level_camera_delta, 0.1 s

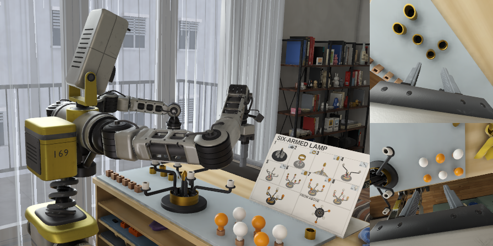R 167 346 1229, 0 100 0, 64 0 -77, 60. L -41 481 1765, 0 100 -1, 95 0 -30, 50. Base. Camera 613, 1 18 98, 100 -3 0

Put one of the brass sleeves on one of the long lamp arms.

R500500500 L499545509501501500500 B500500500
